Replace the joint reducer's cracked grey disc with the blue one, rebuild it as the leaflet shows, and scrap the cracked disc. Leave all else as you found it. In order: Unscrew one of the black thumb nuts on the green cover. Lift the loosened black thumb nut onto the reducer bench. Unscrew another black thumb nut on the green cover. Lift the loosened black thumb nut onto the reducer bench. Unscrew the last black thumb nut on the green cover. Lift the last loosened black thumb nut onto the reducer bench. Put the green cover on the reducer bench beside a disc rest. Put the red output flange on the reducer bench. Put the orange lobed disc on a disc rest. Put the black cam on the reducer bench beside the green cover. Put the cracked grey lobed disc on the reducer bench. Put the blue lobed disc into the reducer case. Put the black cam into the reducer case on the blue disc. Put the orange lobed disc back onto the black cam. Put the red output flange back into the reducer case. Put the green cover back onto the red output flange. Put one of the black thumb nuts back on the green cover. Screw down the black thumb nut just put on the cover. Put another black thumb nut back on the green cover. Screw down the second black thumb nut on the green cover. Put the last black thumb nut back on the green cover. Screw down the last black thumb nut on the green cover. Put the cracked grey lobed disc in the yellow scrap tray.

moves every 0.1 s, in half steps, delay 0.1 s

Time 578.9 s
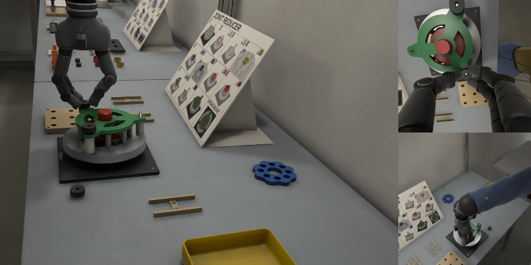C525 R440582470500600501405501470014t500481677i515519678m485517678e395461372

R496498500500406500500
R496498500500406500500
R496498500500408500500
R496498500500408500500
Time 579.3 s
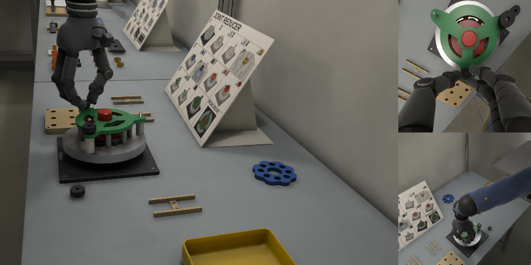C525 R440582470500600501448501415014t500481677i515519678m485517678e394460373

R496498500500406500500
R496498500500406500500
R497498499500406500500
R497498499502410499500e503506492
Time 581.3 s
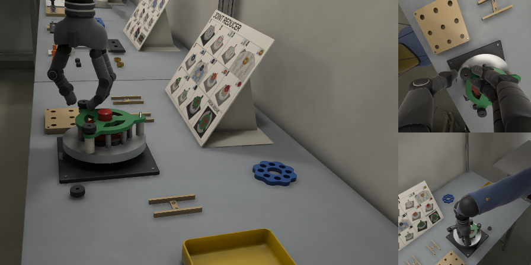C525 R439582469501600500599499486029t500474677i515525678m485525678e395461372

R499496503500576500500t500501500
R499496503502592499500
R499498503500594500500
R499498503500594500500
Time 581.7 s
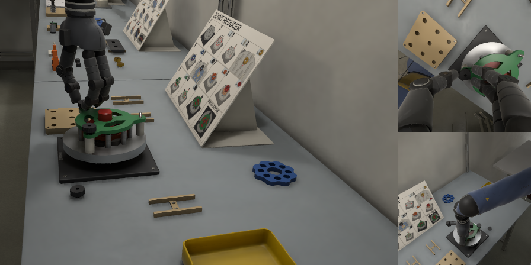C525 R439582470500600500571500430027t500475677i515524678m485524678e396463371

R499498503500594500500
R498498501500594500500
R498498501500594500500
R498496501499594498500
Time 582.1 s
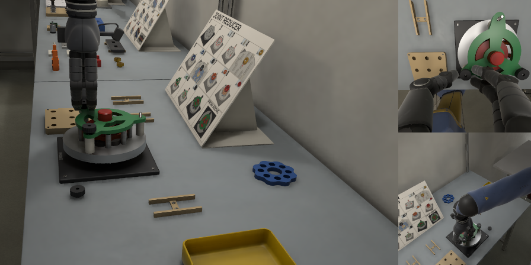C525 R439582470500600501506501400027t500475677i515524678m485524678e398464370

R500496500499594498500
R500498500500594500500
R500498500500594500500e514518488
R500498500500592500500
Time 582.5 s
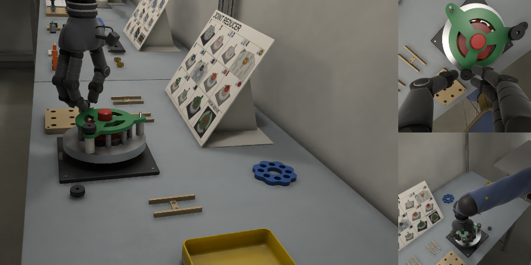C525 R440582470501600501438501421027t500475677i515524678m485524678e400466370

R497498499500592500500
R497496499500594500500
R497496499500594500500
R497496499500594500500
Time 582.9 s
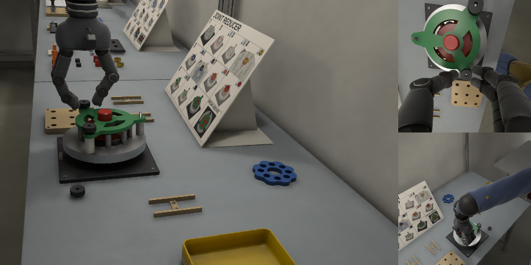C525 R440582469500600501402501481027t500475677i515524678m485524678e401468368

R496498497500594500500
R496498497500594500500
R496498497500596500500
R497498499498594501500
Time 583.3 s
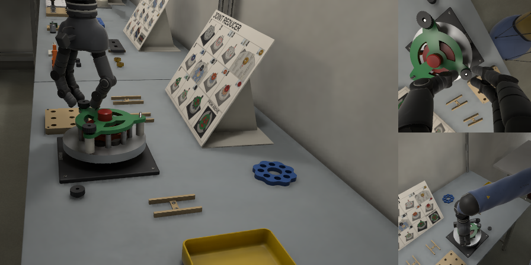C525 R440582469501600501414500551027t500475677i515524678m485524678e401470367

R496498500498594501500
R496496500500592500500
R495496498500594500500
R495498498500594500500e510518488
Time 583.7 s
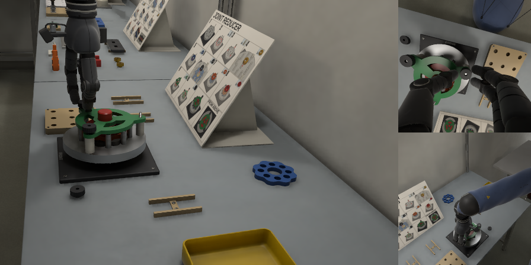C525 R440582468500600501469499595027t500475677i515524678m485524678e402471366

R494498501500594500500
R494498501500594500500
R494496501500594500500
R495496503500594500500
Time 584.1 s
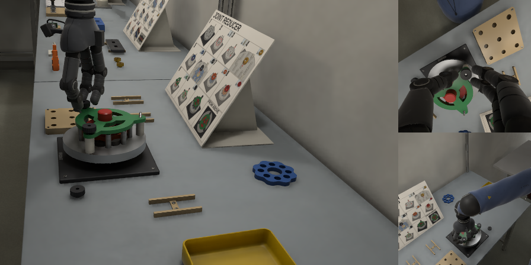C525 R439582468501600501540499592027t500475677i515524678m485524678e403472365

R496498502500594500500t500506500i500494500m500495500
R496498502500592500500
R496498502500590500500t500506500i500494500m500495500
R496496502500562500500t500502500i500498500m500495500
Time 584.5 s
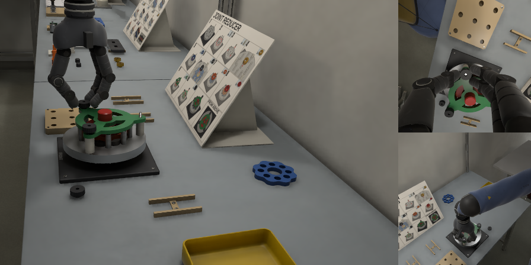C525 R439582469501600501590499543018t500479677i515520679m485520678e404473365

R496496502500520500500t500501499m500495500
R498498501500470500500t500505498i500496498m500498499e493494499
R497498499500430500500t500509497i500493498m500496498
R497496499500412500500t500510497m500496498
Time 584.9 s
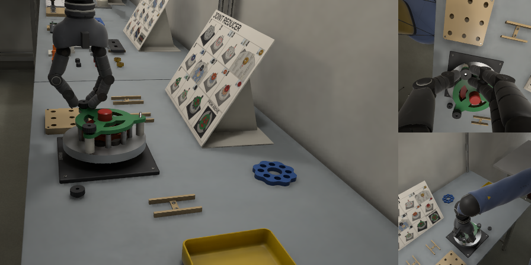C525 R439582469500600500582499557017t500480677i515519678m485519678e403471366

R499498498502410499500t500510496i500492497m500494497
R500498500502410499500t500510496i500491496
R500496500500408500500t500511496i500490497m500493498
R499496503499408498500t500510496
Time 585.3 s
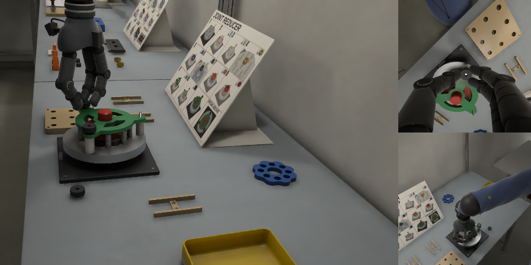C525 R439582468500600501526499596015t500481677i515519678m485518678e402470366

R499496503499408498500
R500496500500406500500i500491497m500494498
R500498500500406500500
R499498503500406500500
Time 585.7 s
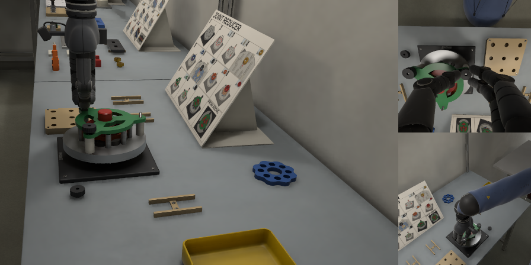C525 R440582468500600501456499590015t500481677i515519679m485518678e401469367

R499496503500406500500
R499496503502404499500
R499498503502404499500
R498498501499406498500
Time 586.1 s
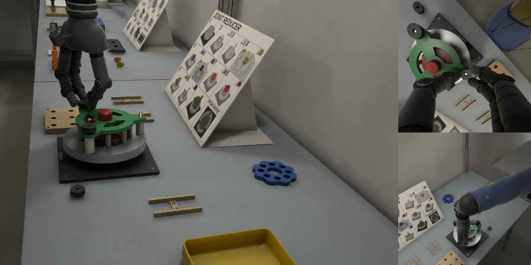C525 R440582469500600501407500538015t500481677i515519679m485518678e400467368

R497496504499406498500
R497496504500406500500
R498498501500406500500
R496498502500406500500
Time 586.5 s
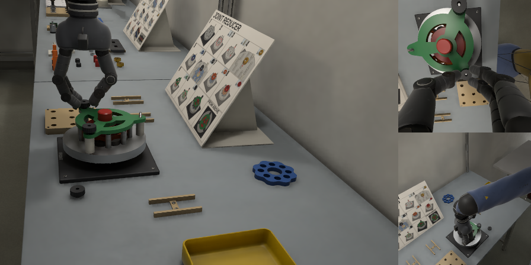C525 R440582470500600501406500467015t500481676i515519679m485519678e398465370

R496496502502404499500
R496498502502406499500
R496498502499406498500
R496498502499406498500
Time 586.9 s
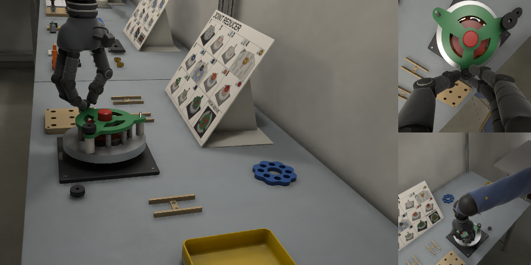C525 R440582470500600500452501412015t500481676i515519679m485519678e397463372

R496498500500406500500
R497498499500404500500
R497498499500404500500
R497498499502406499500
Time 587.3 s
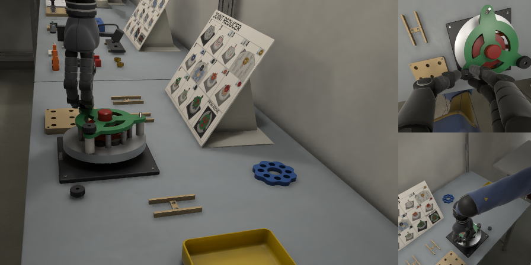C525 R439582470500600500523500403015t500481676i515519678m485518678e395461373

R497498499502406499500
R497498499500406500500
R497498499500404500500
R499498498500406500500
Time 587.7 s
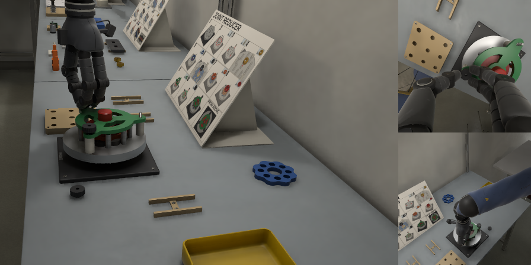C525 R439582470500600501581500442015t500481677i515519678m485518678e394460373

R499498498500406500500
R500498500500424500500t500506498i500495498m500497499
R498498501501464497500t500501500i500499500m500499500e511514487
Rt500499500i500502500m500502500e518522482
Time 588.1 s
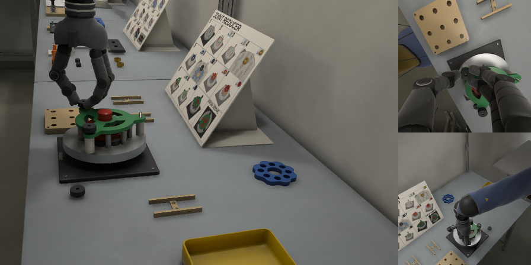C525 R439582469501600501600499491016t500480677i515519678m485518678e393460372

R498498501500500500500t500498500i500503500m500503500
Rt500497500i500504500m500505500
Rt500497500i500504500m500505500
Rt500497500i500503500m500503500
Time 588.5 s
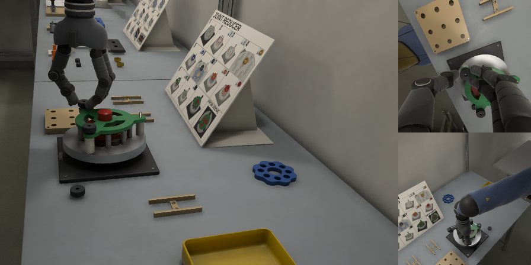C525 R439582469501600501600499491024t500477677i515523678m485522678e394461372

hold
R498496501500520500500
R499496503500556500500
R497496504500584500500
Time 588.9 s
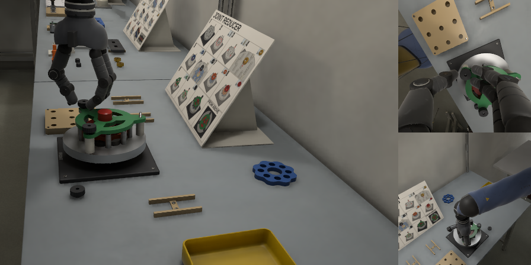C525 R439582469500600501596500471027t500475677i515524678m485524678e395461372

R497498504500594500500
R499498503500594500500
R501498502500594500500
R498498501500594500500
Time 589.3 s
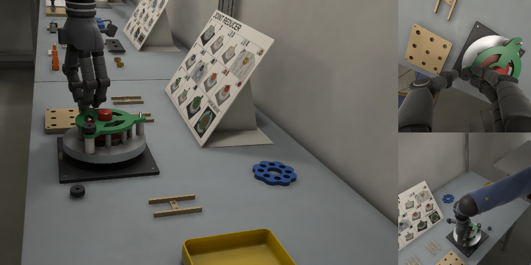C525 R439582470500600501553501415027t500475677i515524678m485524678e397463371

R498498501499594498500
R498496501499594498500
R498496501500596500500
R500498500500596500500
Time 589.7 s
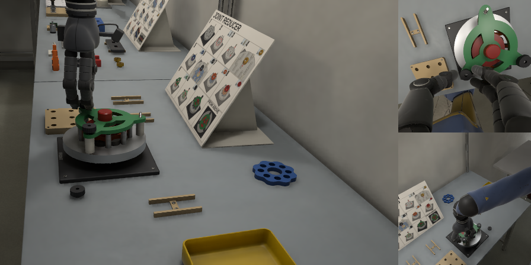C525 R439582470501600501483501401027t500475677i515524678m485524678e398464370

R500498500500594500500
R500498500500594500500
R499498498500594500500
R497498499500594500500
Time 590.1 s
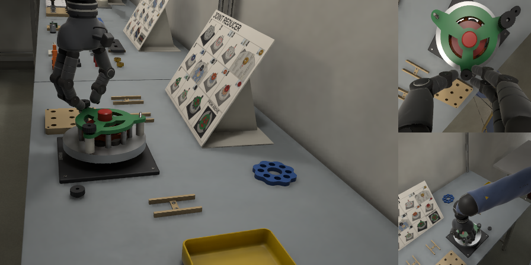C525 R440582470500600501422501438027t500475677i515524678m485524678e399466370

R497496499500594500500e511518490
R499496498500594500500
R499498498500594500500
R496498497498596501500
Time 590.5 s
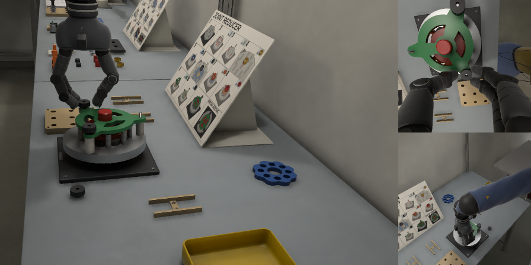C525 R440582469501600501400501505027t500475677i515524678m485524678e401468368

R495498498498594501500
R496496500500594500500
R495498498500594500500
R495498498500594500500
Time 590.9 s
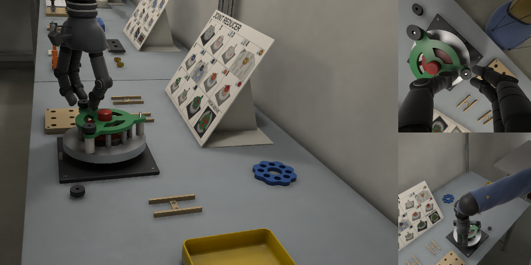C525 R440582469500600501429500570027t500475677i515524678m485524678e401470367

R496498500500594500500
R496496500500596500500
R496496500500594500500
R496498500500596500500
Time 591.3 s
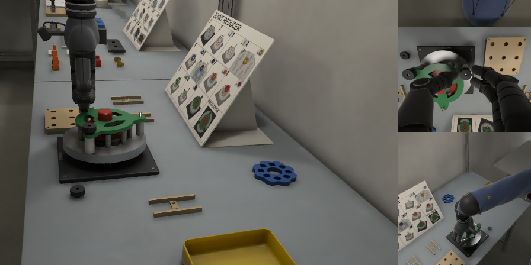C525 R439582469501600501494499600027t500475677i515524678m485524678e402471366

R496498500500594500500e511516492
R494498501500594500500
R495498503500594500500
R495496503500594500500t500506500i500494500m500496501
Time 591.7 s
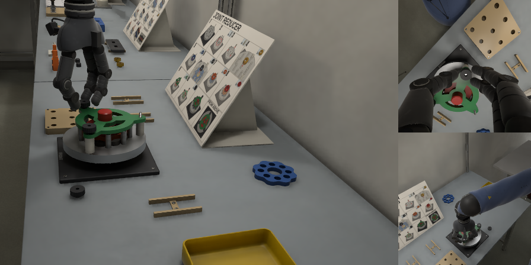C525 R439582469501600501561499579027t500475677i515524678m485524678e404472365

R496496502500596500500
R496498502500582500500t500506500i500494500m500495500
R496498502500544500500t500501500i500499500m500494500
R498498501500500500500m500497499
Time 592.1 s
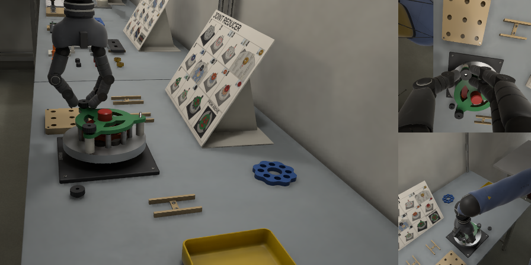C525 R439582469501600501594499534018t500479677i515520679m485520679e404473366

R497498499500454500500t500505498i500496499m500497499
R497498499500420500500t500510497i500493498m500495498
R499498498500408500500t500512495i500490496m500493497
R500496500500408500500t500511496
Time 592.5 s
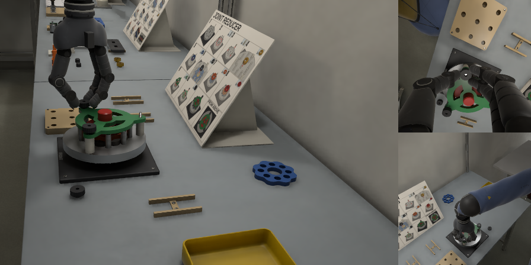C525 R439582469500600501565499576016t500481677i515519678m485519678e403472366

R500496500500410500500m500492497e502506495
R500496500500410500500i500491497
R500496500500408500500
R499496503499406498500
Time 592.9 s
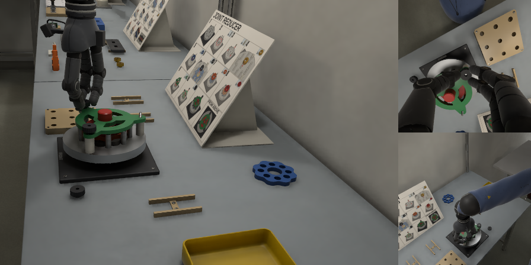C525 R439582468500600501501499600016t500481677i515519678m485518678e403471366

R499496503501406497500
R501496502502406499500
R501496502500406500500
R499496503500406500500
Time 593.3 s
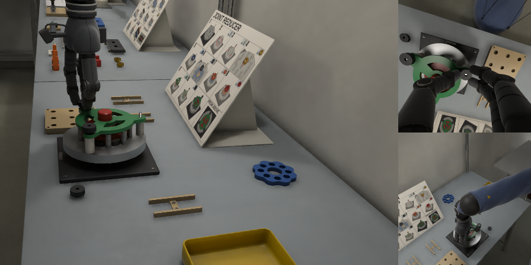C525 R440582469500600501435499576016t500481677i515519678m485518678e402470367

R499496503500406500500
R499496503499406498500
R497496504499404498500
R497496504500404500500
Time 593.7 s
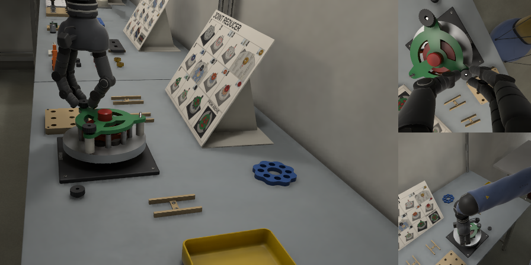C525 R440582469500600500401500513016t500481677i515519678m485518678e401467369

R499496503502406499500
R497496504502406499500
R496496502500406500500
R496496502500406500500
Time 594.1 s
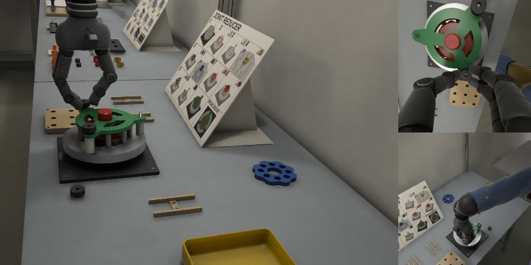C525 R440582470500600501417500444016t500481677i515519678m485519678e399466370

R496496502500404500500
R496496502502404499500
R496496502502406499500e498502496
R496496500499406498500
